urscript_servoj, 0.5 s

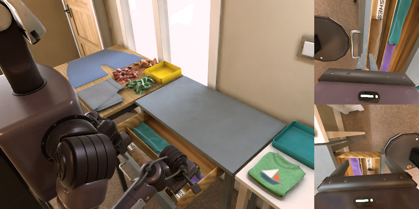R joints -27 5 -5 135 9 -93 -93, 351 -219 872, 25 0 -97, -97 0 -25, 110. L joints -14 36 -38 131 -32 -83 -8, 291 100 826, 31 0 -95, 95 -1 31, 12. Torso joints 763. Base. Camera 23 -575 1613, 45 67 -59, 78 -62 -10
servoj([-0.4782, 0.0790, -0.0796, 2.3509, 0.1616, -1.6193, -1.6155]) # right
rq_move(0) # right
servoj([-0.2420, 0.6222, -0.6673, 2.2898, -0.5629, -1.4573, -0.1409]) # left
rq_move(228) # left
set_torso([0.763])
set_base([0.000, 0.000, 0.0000])

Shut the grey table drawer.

servoj([-0.6408, -0.0741, 0.0627, 2.4739, 0.1805, -1.5831, -1.8427]) # right
servoj([0.3102, 0.9098, -1.4267, 2.3345, -0.4593, -1.4000, 0.3563]) # left
